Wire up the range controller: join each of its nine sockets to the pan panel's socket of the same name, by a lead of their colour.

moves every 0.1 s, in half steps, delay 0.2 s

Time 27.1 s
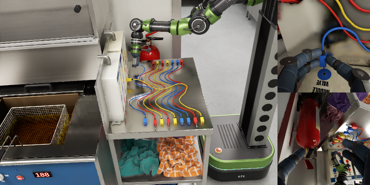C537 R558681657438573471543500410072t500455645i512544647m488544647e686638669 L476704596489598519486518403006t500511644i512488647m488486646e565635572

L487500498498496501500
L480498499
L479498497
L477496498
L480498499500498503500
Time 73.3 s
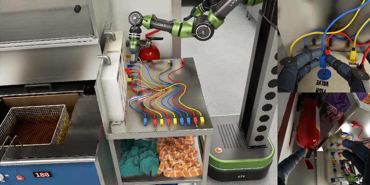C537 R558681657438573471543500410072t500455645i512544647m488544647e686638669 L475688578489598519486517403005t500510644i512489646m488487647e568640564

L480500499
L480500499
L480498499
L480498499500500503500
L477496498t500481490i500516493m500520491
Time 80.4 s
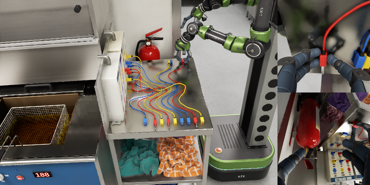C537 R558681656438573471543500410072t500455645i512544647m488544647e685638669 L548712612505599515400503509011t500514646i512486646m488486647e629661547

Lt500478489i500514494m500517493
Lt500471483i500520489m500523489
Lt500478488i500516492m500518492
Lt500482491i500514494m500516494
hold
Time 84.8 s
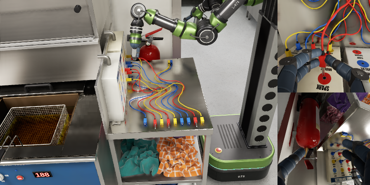C537 R558681656438573471543500410072t500455645i512544647m488544647e686638669 L479672560488598519486517402006t500510644i512488646m488486647e569642557

L485498498
L480500499
L479498500
L476498500
L476498500
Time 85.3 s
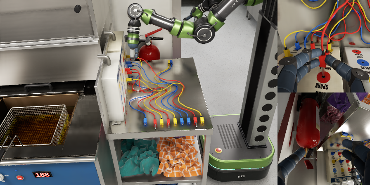C537 R558681656438573471543500410072t500455645i512544647m488544647e686638669 L477672560492598518487517402006t500510644i512488646m488486647e566639557

L476498500500500503500
L476498500
L473500500
L473498500
L467498499501498504500
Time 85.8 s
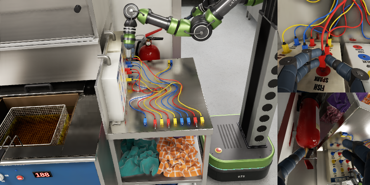C537 R558681656438573471543500410072t500455645i512544647m488544647e686638669 L472672560491598518487517402006t500510644i512488646m488486647e562636557

L467500499
hold
hold
L492498499500500503500
L499500498500500500500
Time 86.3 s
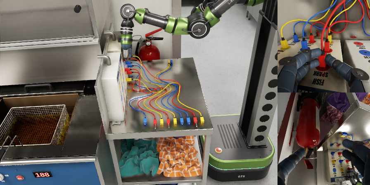C537 R559681656438573471543500410072t500455645i512544647m488544647e686638669 L469672560491598519487517402006t500509643i512488646m488486647e559633557

L500500500
hold
hold
hold
L503498500
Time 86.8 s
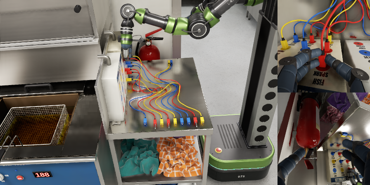C537 R558681656438573471543500410072t500455645i512544647m488544647e685638669 L469672560492598519487517402006t500509643i512488646m488486647e559634557

L506500500
hold
hold
hold
hold
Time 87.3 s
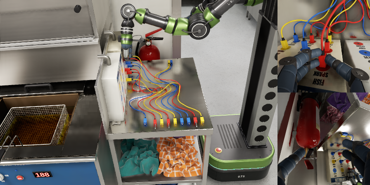C537 R558681656438573471543500410072t500455645i512544647m488544647e685638669 L469672560491598519487517402006t500510644i512488646m488486647e560634557

hold
Lt500479488i500518492m500521491
Lt500490495i500509496m500511495
Lt500504501i500499500m500501499
Lt500509502i500495501m500497500
Lt500509502i500494501m500496500
L504498499t500507501
Lt500502500i500498500
Lm500499500
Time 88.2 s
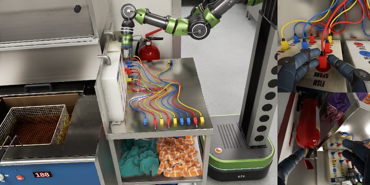C537 R558681657438573471543500410072t500455645i512544647m488544647e686638669 L469672560491598519487517402016t500517645i512484647m488484647e560634557

L507488499t500499500m500501500
L514468501m500501500
L537450515498510501500
L570442540498528504500
L599452568498548504500
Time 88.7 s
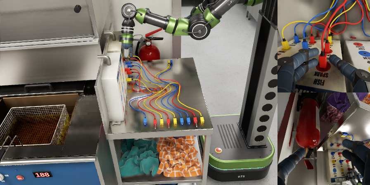C537 R558681656438573471543500410072t500455645i512544647m488544647e686638669 L470670560491598519487517402020t500519645i512482647m488482647e560635557

L616468590497564505500
L623486605497576505500
L622502612495580507500
L620514613498582507500
L614524612498580507500
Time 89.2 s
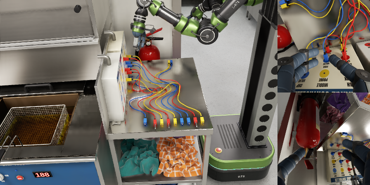C537 R558681656438573471543500410072t500455645i512544647m488544647e686638669 L488662573494598519457515411019t500519645i512482647m488483647e574645561

L613538611498580507500
L609552609498580507500
L602572602497582508500
L592592593498582507500
L577614579498578507500
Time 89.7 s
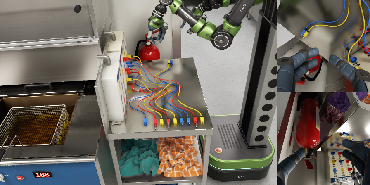C537 R558681657438573471543500410072t500455645i512544647m488544647e685638669 L511667595500598519415510448019t500519645i512482647m488483647e594655564

L560632559498572507500
L541632541500556506500
L524614521501536504500
L512580511
L504546502
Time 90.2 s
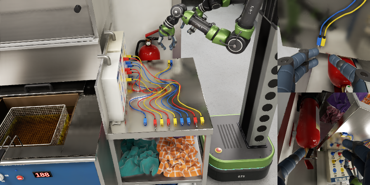C537 R558681657438573471543500410072t500455645i512544647m488544647e685638669 L526690611504599515400504498019t500519645i512482647m488483647e611659559

hold
hold
L502500499
hold
L504500499500500497500
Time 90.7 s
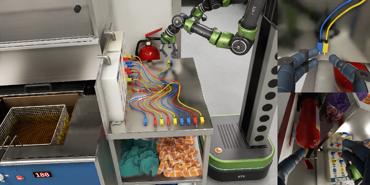C537 R558681657438573471543500410072t500455645i512544647m488544647e685638669 L527700612504599516400503505019t500519645i512482647m488483647e614660557

L511510501499500487500
L520522504499500477500
L527530506499500469500
L528534508499500466500
L522534504499500474500
L513530502
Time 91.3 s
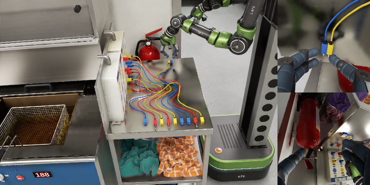C537 R558681657438573471543500410072t500455645i512544647m488544647e686638669 L530703613514598515401513505019t500519645i512482647m488483647e612660558

L507522499
L502514499
L496508498
L489506499
L484506500
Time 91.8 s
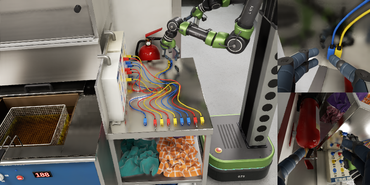C537 R558681657438573471543500410072t500455645i512544647m488544647e685638669 L532708613524596515403524505018t500518645i512482647m488483647e609659560

L482502500t500503501
L489494499
L496484498t500505502
L500476497500500503500
L497470497499500508500t500501501
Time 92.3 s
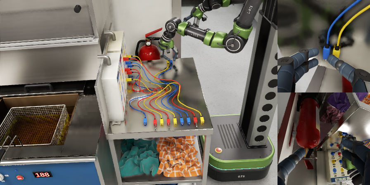C537 R558681657438573471543500410072t500455645i512544647m488544647e686638669 L530708613525596514403524505018t500517645i512482647m488483647e607659561

L488468495502500520500t500499500
L475468493502500530500
L472474492502500533500
L475482493500500527500
L485490495
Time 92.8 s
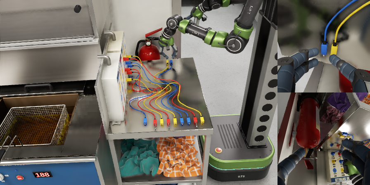C537 R558681657438573471543500410072t500455645i512544647m488544647e685638669 L528703613516597515401516505020t500519646i512482647m488483647e609659560

L492496497499500508500
hold
L502500499501500502500
hold
hold
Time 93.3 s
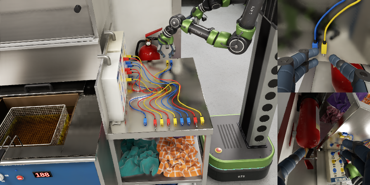C537 R558681657438573471543500410072t500455645i512544647m488544647e685638669 L524701612505599515400504505019t500519646i512482647m488483647e611660558

L513508502501498489500
L527518506499496477500
L535526509499494469500
L538530510499494466500
L528530508502494475500
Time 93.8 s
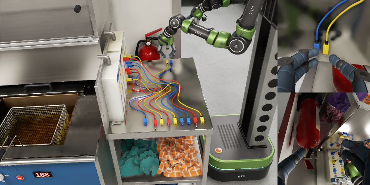C537 R558681656438573471543500410072t500455645i512544647m488544647e685638669 L525702612509598515400508504019t500519646i512482647m488483647e611659559

L518528503
L508520501500498494500
L502514499
L496508498
L490504498
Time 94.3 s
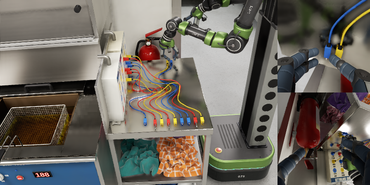C537 R558681657438573471543500410072t500455645i512544647m488544647e685638669 L531708614524596516403524501019t500519646i512482647m488483647e608659560

L486502499
L486500499t500503500
L492492499
L499484498t500503500
L500474497500500503500
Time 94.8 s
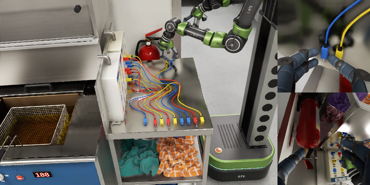C537 R558681657438573471543500410072t500455645i512544647m488544647e686638669 L528709614524596516403524501018t500517645i512482647m488483647e606658561

L497468497499500508500t500500501
L485466495500500521500t500499500
L474468491501500531500
L470474489499500533500
L474482491500500527500
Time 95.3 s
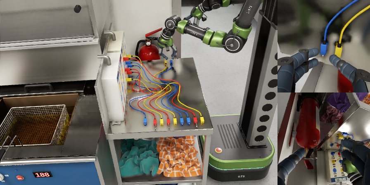C537 R558681657438573471543500410072t500455645i512544647m488544647e685638669 L527705613520597516402520501020t500519646i512482647m488483647e607659561

L482490495
hold
hold
hold
hold
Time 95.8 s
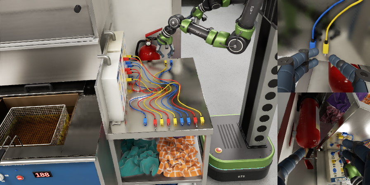C537 R558681656438573471543500410072t500455645i512544647m488544647e685638669 L522701612504599516400504501019t500519645i512482647m488483647e610659559

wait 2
L502518499501496502500
L502536499500490503500
L502552499
L502552499
L502546499
L502534499
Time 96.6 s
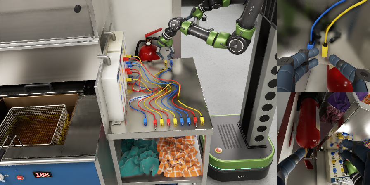C537 R558681657438573471543500410072t500455645i512544647m488544647e685638669 L522706612503599516400503497019t500519645i512482647m488483647e611660559

L502520499
L502510499
hold
hold
Lt500496500i500504500m500504500
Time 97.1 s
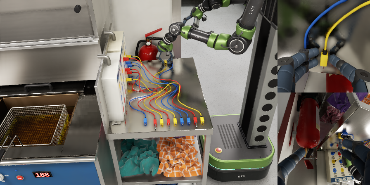C537 R558681657438573471543500410072t500455645i512544647m488544647e685638669 L522712612502599516400503496019t500519645i512482646m488483647e611660558

Lm500505500
Lt500496500i500504500m500505500
Lt500495500i500504500m500505500
Lt500501500i500504500m500501500
Lt500501500i500504500
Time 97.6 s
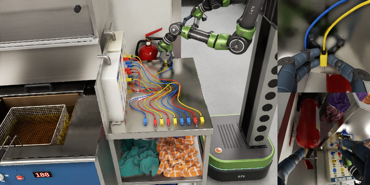C537 R558681657438573471543500410072t500455645i512544647m488544647e686638669 L522712612502599516400503496011t500515646i512486646m488487647e611660558

Lt500489495i500507497m500509496
Lt500478489i500513494m500517492
Lt500471484i500519491m500523489
Li500520490
L502496499t500475486
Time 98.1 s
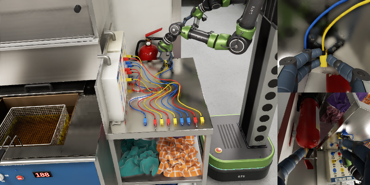C537 R558681657438573471543500410072t500455645i512544647m488544647e686638669 L522713612502599516400503496007t500512644i512489646m488488646e611660558

L500486497
L500468494500498500500
L499440490502490499500
L498416483503480497500
L496396477505460496500
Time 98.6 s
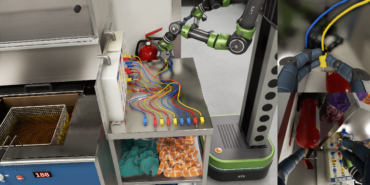C537 R558681657438573471543500410072t500455645i512544647m488544647e685638669 L522710612502599516400503496006t500511644i512489646m488488646e611660558

L492386470503440495500
L485382465505426493500
L477384459503420492500
L468390451505418490500
L457400442505418490500
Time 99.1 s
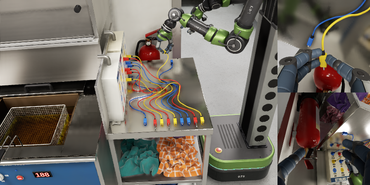C537 R558681657438573471543500410072t500455645i512544647m488544647e686638669 L520689607499598519407506463006t500511644i512489646m488488646e608659560

L444416432505418490500
L431432425503418492500
L422452422503420492500
L413468422505420493500
L402484424505426493500
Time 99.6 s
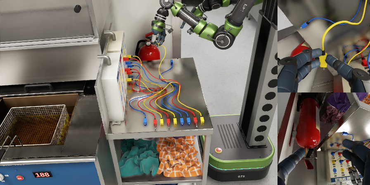C537 R558681657438573471543500410072t500455645i512544647m488544647e686638669 L509672595494598521442513420006t500511644i512489646m488488646e594655565

L391496428503434495500
L382508438502454496500
L383514451
L403514468500490500500
L430510481
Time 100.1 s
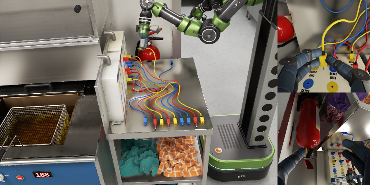C537 R558681657438573471543500410072t500455645i512544647m488544647e686638669 L488670581489598519484518403006t500511644i512489646m488488646e575645565

L462506493
L483502499
hold
hold
hold
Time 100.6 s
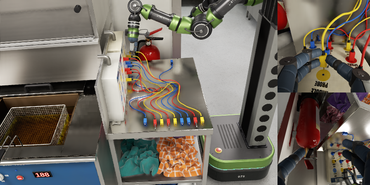C537 R558681657438573471543500410072t500455645i512544647m488544647e686638669 L476672578489598519486518403006t500511644i512489646m488488646e565638564

hold
L497496500500502500500
L493496501499506498500
L489494502
L484496500
L482498500
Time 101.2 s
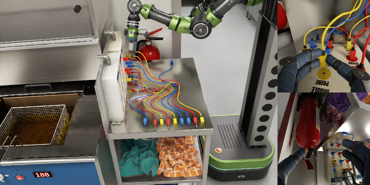C537 R558681657438573471543500410072t500455645i512544647m488544647e686638669 L475672578489598519485517403006t500511644i512489646m488488646e565637565

L477498498
L475498498500500503500
L475498498
L473498500501500504500
L473498500
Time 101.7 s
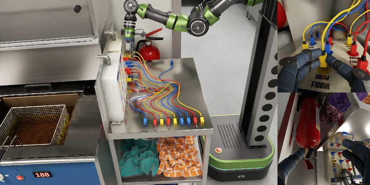C537 R558681656438573471543500410072t500455645i512544647m488544647e686638669 L471672578490598519484517403006t500511643i512489646m488488646e561634565

L476498500
L483498499
L492498499
L500498500500500500500
L502498499
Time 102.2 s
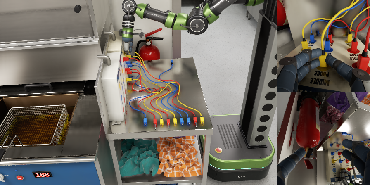C537 R559681656438573471543500410072t500455645i512544647m488544647e686638669 L469672578490598519483517403006t500511643i512488646m488488647e559632565

hold
hold
hold
hold
L503498500
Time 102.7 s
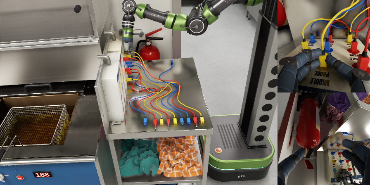C537 R558681657438573471543500410072t500455645i512544647m488544647e685638669 L469672578490598519483517403006t500511643i512488646m488488647e559632565

L506498500
hold
hold
hold
hold
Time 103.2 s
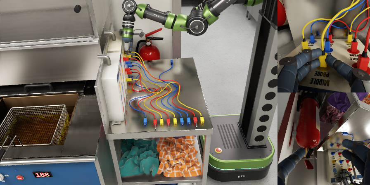C537 R558681656438573471543500410072t500455645i512544647m488544647e686638669 L469672578490598519484517403006t500511643i512489646m488488647e560633565

hold
Lt500478488i500517492m500521490
Lt500489495i500508496m500511495
Lt500503501i500498500m500499499
Lt500507502i500494501m500495500
Lt500508502i500494501m500495500
Lt500507502m500496500
L504490499t500503500m500498500
L510476499t500499500i500499500
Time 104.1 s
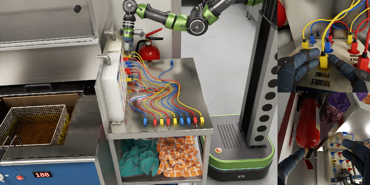C537 R558681657438573471543500410072t500455645i512544647m488544647e686638669 L470671578490598519483517403018t500518645i512483646m488483647e560633565

L529458506498506501500t500499500
L562444520498520501500t500499500m500501500
L597446538498538504500i500501500
L624462556497558505500
L638482570495570507500
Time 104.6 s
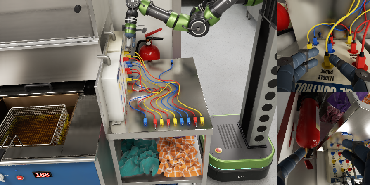C537 R558681656438573471543500410072t500455645i512544647m488544647e686638669 L475665580490598519478517404020t500519646i512482646m488482646e562635566

L642500577495578507500
L641514582495580507500
L638528581495582507500
L634544580495582507500
L627562575495582507500
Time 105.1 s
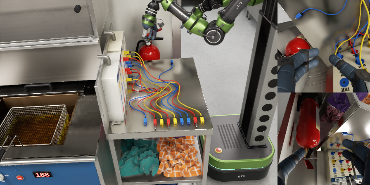C537 R558681657438573471543500410072t500455645i512544647m488544647e686638669 L502663594495598520434511425019t500519646i512483646m488483646e582649567

L616584569495580507500
L601604561497580505500
L580622549497574505500
L557632535497566505500
L535624522498550504500
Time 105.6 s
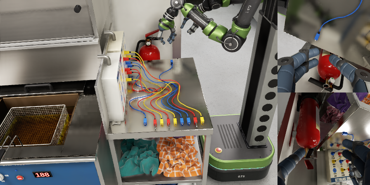C537 R558681657438573471543500410072t500455645i512544647m488544647e685638669 L527681609501599517403505477019t500519646i512483646m488483646e609659560

L521600511
L510566505
L506536500
hold
hold
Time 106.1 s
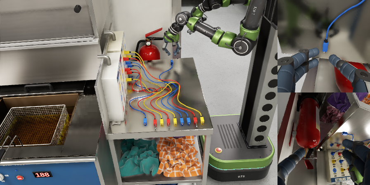C537 R558681656438573471543500410072t500455645i512544647m488544647e685638669 L532700612503599515400503499019t500519646i512483646m488483646e617660556

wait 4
L499498498
hold
hold
hold
L500522500500502500500
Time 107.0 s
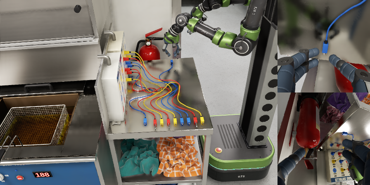C537 R558681657438573471543500410072t500455645i512544647m488544647e686638669 L531700612503599515400503499019t500519646i512483646m488483646e617660556

L500546500500504500500
L500560500
L500560500
L500548500
L502536499
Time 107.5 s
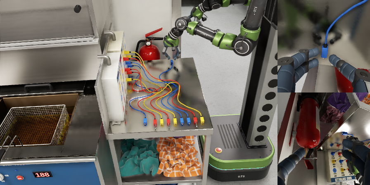C537 R558681657438573471543500410072t500455645i512544647m488544647e686638669 L531707613504599515400504500019t500519646i512483646m488483646e617661555

L502520499
L502510499
hold
hold
Lt500496500i500504500m500504500
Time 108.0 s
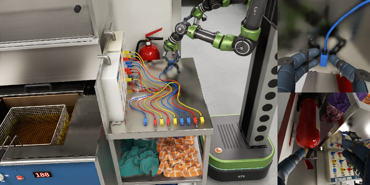C537 R558681657438573471543500410072t500455645i512544647m488544647e685638669 L531712613503599515400503500019t500519646i512483646m488483646e618661555

Lt500495500
Lt500495500i500505500m500505500
Lt500495500i500505500m500505500
Lt500499500i500502500m500501500
Lt500489495i500507497m500508497
Lt500479489i500515493m500516492
